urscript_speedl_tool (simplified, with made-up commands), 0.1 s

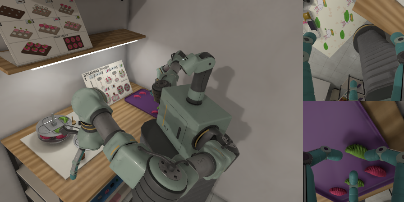R 157 858 1379, -1 100 -1, 96 1 -27, 45, tips 0 -31 133, 26 15 133, -26 16 133. L -129 546 433, 0 100 0, -44 0 90, 142, tips 0 82 147, 71 -41 147, -71 -41 147. Base. Camera 1721, 7 55 83, 99 -13 0

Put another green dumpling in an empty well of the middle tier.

right: speedl(in_tool([0.002, 0.005, 0.011, 0.00, 0.00, 0.00]), a=5)
right: rq_move(174)
right: set_thumb([0.000, 0.000, 0.000])
right: set_index([0.000, 0.000, 0.000])
right: set_middle([0.000, 0.000, 0.000])
left: speedl(in_tool([0.000, 0.000, 0.000, 0.00, 0.00, 0.00]), a=5)
left: rq_move(0)
left: set_thumb([0.000, 0.000, 0.000])
left: set_index([0.000, 0.000, 0.000])
left: set_middle([0.000, 0.000, 0.000])
set_base([0.000, 0.000, 0.00])
